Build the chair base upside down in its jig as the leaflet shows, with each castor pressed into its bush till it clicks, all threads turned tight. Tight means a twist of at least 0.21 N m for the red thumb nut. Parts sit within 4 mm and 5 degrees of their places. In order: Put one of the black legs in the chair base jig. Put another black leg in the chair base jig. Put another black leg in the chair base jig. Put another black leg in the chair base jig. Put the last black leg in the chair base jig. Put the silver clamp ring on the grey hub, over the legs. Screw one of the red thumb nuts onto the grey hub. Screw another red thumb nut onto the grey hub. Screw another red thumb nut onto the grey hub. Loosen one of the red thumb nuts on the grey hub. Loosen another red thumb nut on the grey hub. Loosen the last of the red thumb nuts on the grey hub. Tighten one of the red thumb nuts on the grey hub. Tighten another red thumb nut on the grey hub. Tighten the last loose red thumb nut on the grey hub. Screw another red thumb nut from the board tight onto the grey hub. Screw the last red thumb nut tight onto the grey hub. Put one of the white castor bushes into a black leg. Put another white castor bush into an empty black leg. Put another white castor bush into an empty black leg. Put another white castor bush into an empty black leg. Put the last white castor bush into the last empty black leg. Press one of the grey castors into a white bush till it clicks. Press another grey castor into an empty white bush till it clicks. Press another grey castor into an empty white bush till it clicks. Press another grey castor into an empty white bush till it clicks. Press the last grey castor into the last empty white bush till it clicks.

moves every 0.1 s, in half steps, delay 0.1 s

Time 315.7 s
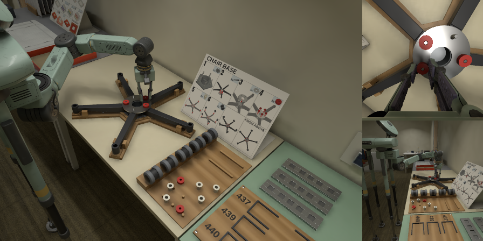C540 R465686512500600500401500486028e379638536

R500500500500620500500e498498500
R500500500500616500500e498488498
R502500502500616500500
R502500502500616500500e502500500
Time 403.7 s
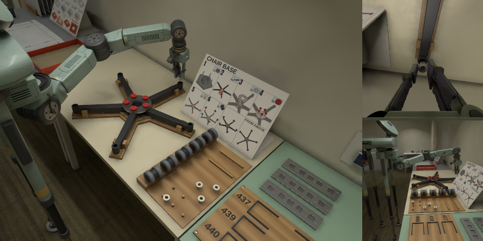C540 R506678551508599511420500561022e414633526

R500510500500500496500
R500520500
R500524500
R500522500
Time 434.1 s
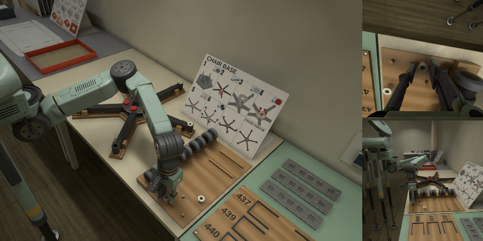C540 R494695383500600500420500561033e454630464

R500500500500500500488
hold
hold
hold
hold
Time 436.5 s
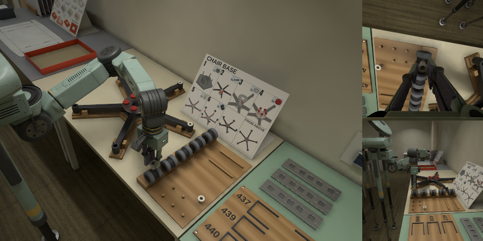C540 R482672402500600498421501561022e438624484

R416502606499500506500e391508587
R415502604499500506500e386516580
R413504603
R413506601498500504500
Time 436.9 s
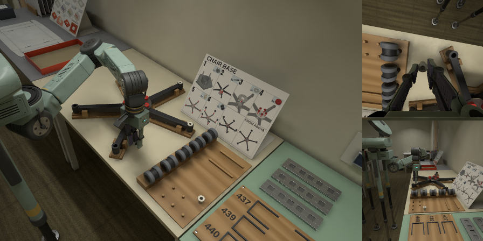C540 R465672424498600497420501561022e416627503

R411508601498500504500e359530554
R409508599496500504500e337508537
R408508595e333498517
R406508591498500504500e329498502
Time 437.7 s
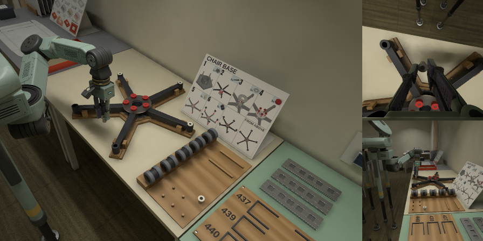C540 R426675465495600493420500561022e351633512

R397508586e355486414
R397508584498500504500e371490410
R397506582e390488406
R408504571498502502500e417476409
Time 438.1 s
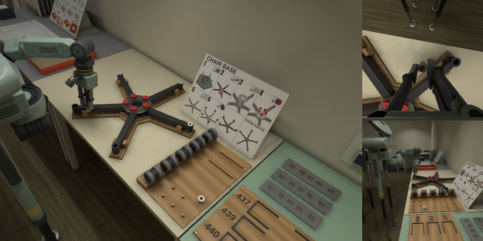C540 R408677481493599490420500560022e320631495

R418502560e439484425
R446502540500500502500
R472502521
R491502509
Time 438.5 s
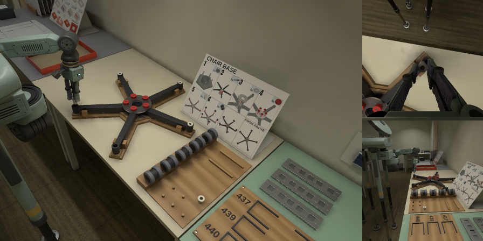C540 R389677495493599489421501561022e306630481

R498500502500500502500
hold
R500500500
hold
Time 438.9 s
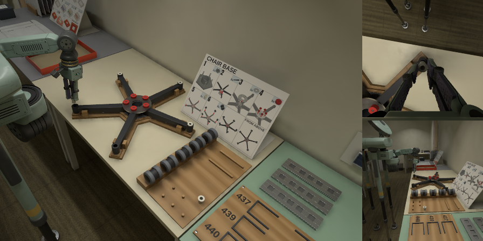C540 R388678496491599489421500561022e306630481

hold
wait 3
R500504500504500498500
R500510500508500497500
R500520500
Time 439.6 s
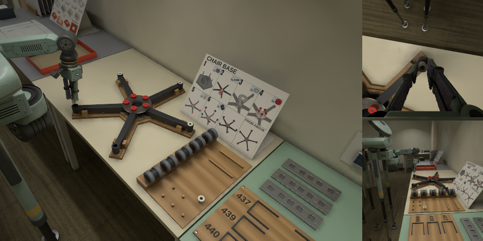C540 R387678496492599491420499561022e306630480

R500526500504500500500
R500524500
R500516500
hold
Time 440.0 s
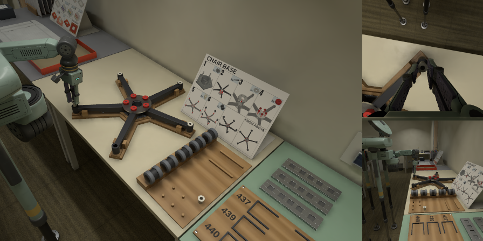C540 R387683496493599493420498561022e305633480

hold
hold
R500502500506500495500
R498504498509500491500
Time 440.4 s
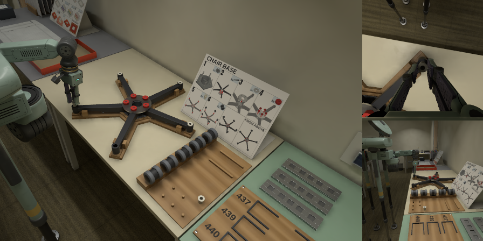C540 R388683496493600494420498561022e305633480

R496508496511500491500
R496512496511500491500
R498514498
R500514498e493504491
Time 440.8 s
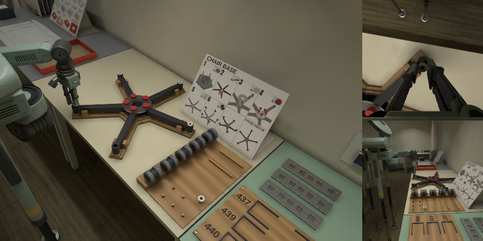C540 R387685496500600501420499561022e301637475

hold
hold
hold
hold
R500502500500500500511
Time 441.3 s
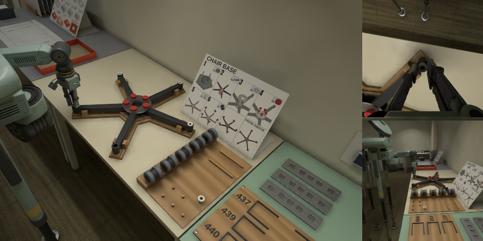C540 R387687496500600501420499560022e300637474

hold
R500500500
hold
hold
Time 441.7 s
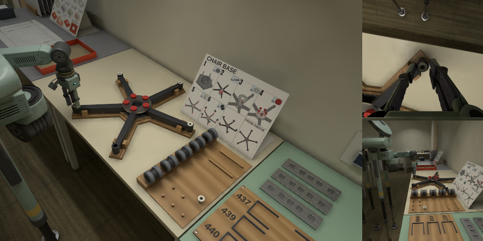C540 R387687496500600501420499560033e300637474

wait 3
R500488500
R504476498
R519460490
R538452478
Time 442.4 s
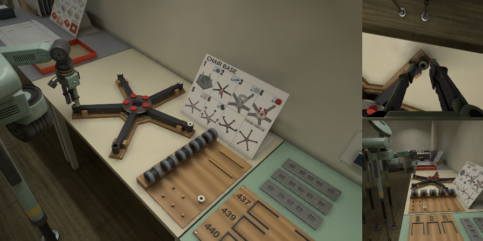C540 R387683495500600502420499560033e300636474

R566464460
R590484445e574436562
R605498436e598442577
R609500431e615464589
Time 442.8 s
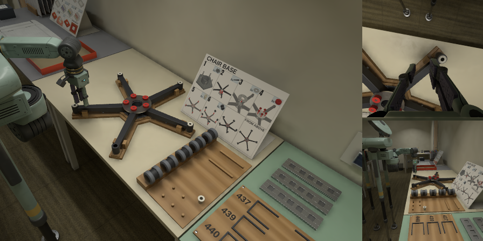C540 R402677486499600502420498560033e310626483

R610500427e634492599
R610500427e650506595
R610502425e660502578
R612502423498500498500e672506563
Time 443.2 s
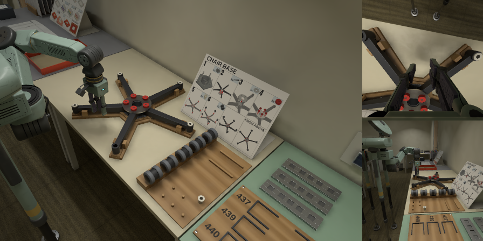C540 R425677472499600502420498560033e337621502

R610500421e672508545
R607500419e674514526
R605502417e668510507
R605502417e664516491
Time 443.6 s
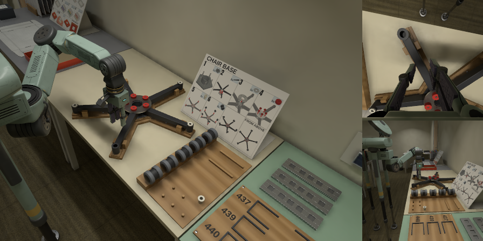C540 R447677456499600501420498560033e372621511

R603502418e650504473
R603502416e638500460
R603500414e637516452
R601500414e629520445
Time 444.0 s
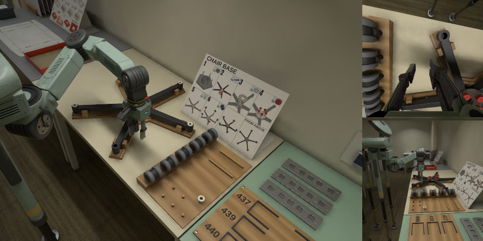C540 R465677441499600501420498560033e404622506

R601502412
R600502410
R600502408
R598502408498500496500
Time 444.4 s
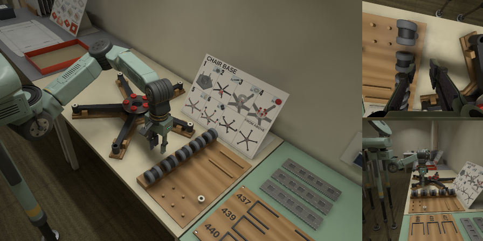C540 R485677423499600501420498560033e430624492

R594502409
R594502407
R595506402
R590512407
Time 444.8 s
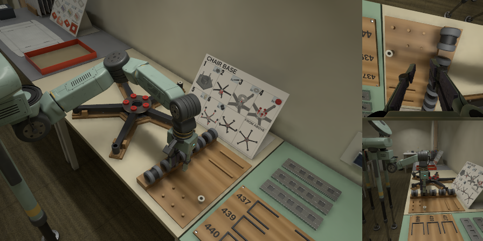C540 R507677401499600500420499561033e447625472

R581534414
R566552430
R545554455
R526536477
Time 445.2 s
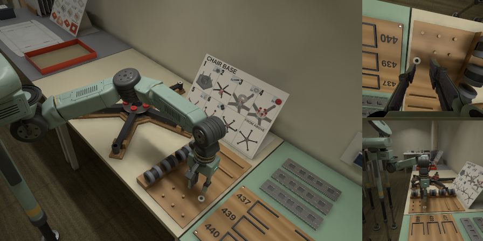C540 R522684385499600500420499561033e459630450

R511520493
hold
hold
hold
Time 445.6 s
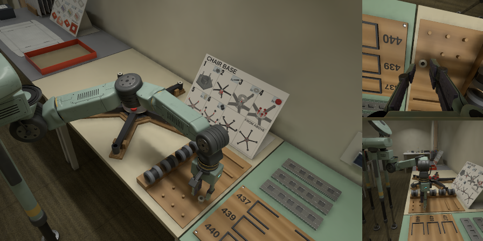C540 R524687383500600500420500561033e461633447

hold
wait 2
R500506502
R502514502
R502528502
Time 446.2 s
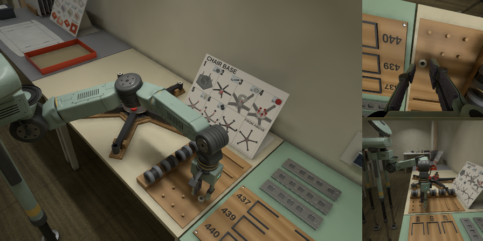C540 R524688383500600500420500561033e461633447

R500536500
R500532500
R500518500
R500508500
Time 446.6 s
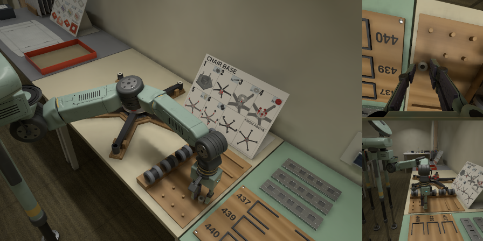C540 R524694383500600500420500560033e461636448

hold
hold
R500500498500500500488
hold
hold
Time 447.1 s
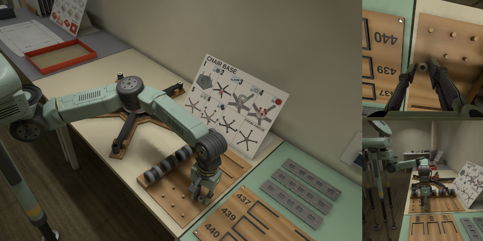C540 R524695383500600500420500560033e461637448

hold
hold
R500500500500500500497
hold
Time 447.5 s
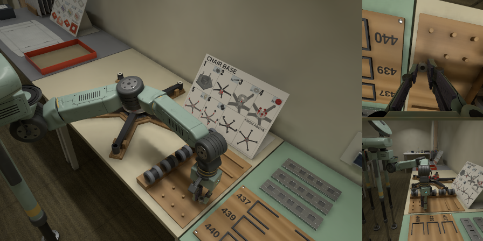C540 R524695383500600500420500560022e461637448

hold
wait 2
R500492502
R496478502
R483446510498500502500
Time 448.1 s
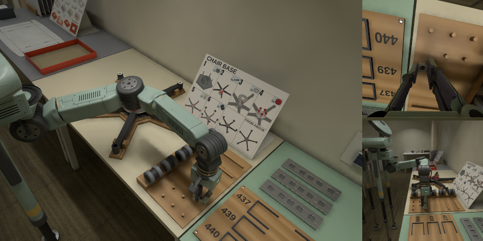C540 R524695383500600500420500560022e461636448

R466420522
R442408541498500502500
R420418554496500502500
R401442566496500504500
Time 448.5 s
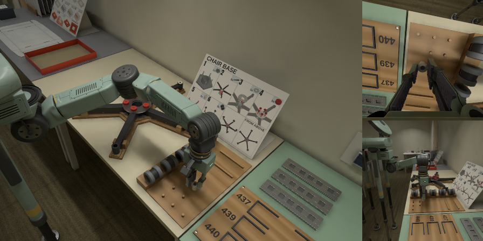C540 R515679389500600499420500561022e457629454

R392470573496500504500
R388488575497500506500
R390498575495500507500
R390500573495500507500
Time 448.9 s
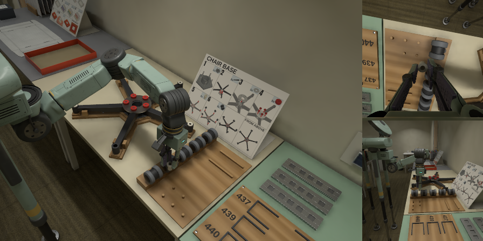C540 R494672403498600496420501560022e444624476

R388502575495500507500
R386506576497500506500
R390510573497500506500e402516580
R390516573495500507500e394524575
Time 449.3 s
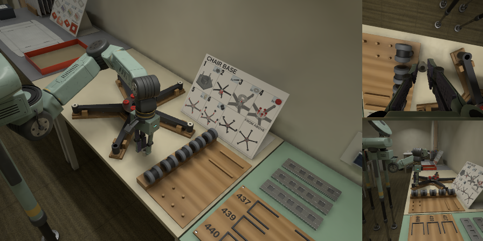C540 R473673417496600493420501560022e427625496

R388520573495500507500
R403518564497502506500
R418516554497502506500
R444512537
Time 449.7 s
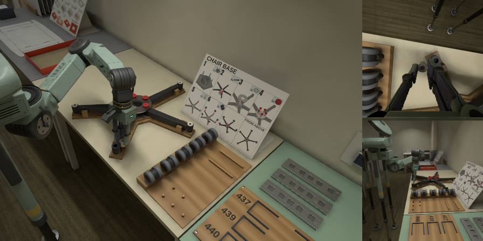C540 R450676432493599490421501561022e404631510

R470506522
hold
hold
hold
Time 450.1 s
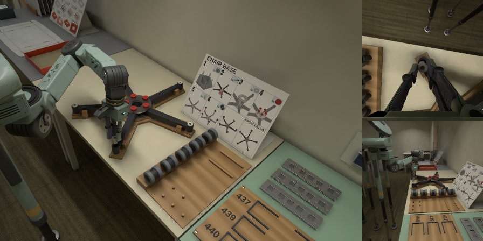C540 R444678436492599489421500561022e395635514

hold
hold
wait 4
R500504500503500506500
R498508500505500509500
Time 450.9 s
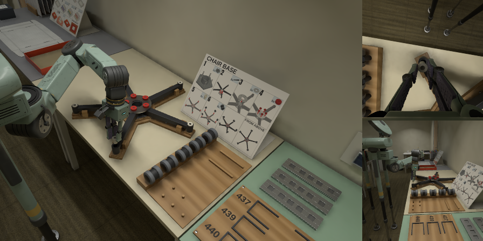C540 R444678436491599489421500561022e395635513

R500516500505500507500
R500524502
R500526500
R500518500
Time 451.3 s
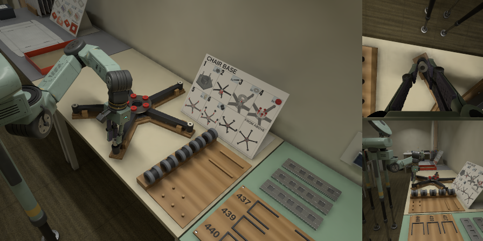C540 R444681436487599492421495561022e398635513

R500508500
hold
hold
hold
R498502498507500493500
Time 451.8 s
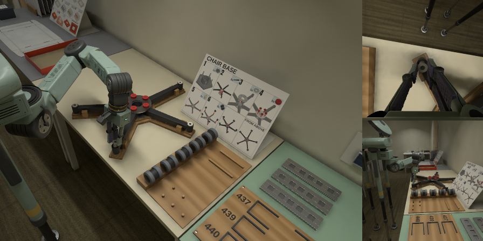C540 R444683436487599492421495561022e398636513

R496504496513500488500
R495508494514500484500
R495510494512500484500
R496514498509500489500
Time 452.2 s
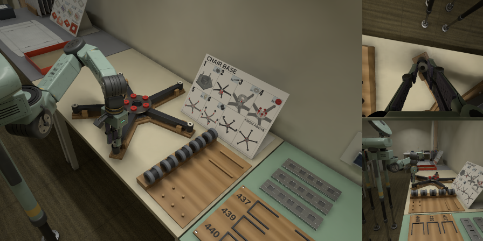C540 R443684436492600497421495561022e398633512

R498514498
R500512500
hold
hold
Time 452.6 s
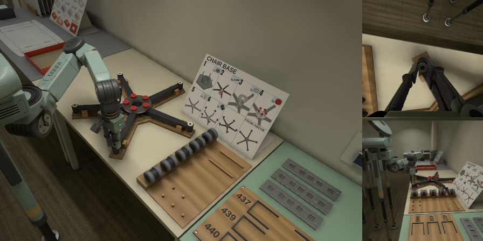C540 R443686435499600502420497560022e398632512

R500502500500500500511
hold
hold
hold
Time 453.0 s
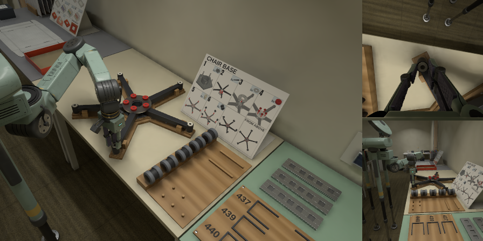C540 R443687435499600502420498560031e398632512

R500500500
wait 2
R502490498500504500528
R506476495500510500500
R518458486500524500500
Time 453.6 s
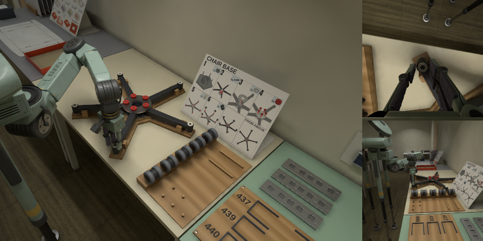C540 R443687435498600502420498561033e398632512

R531450474498540502500
R548462460498562502500
R559478449498580502500
R568494440498590502500e597508455
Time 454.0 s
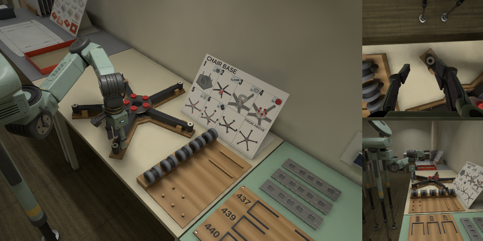C540 R449677430498600502440498580061e408631508

R570500440498594502500e583490450
R570500440498596500500e578496447
R568500442498594500500e578508443
R568502442498592502500e568494440
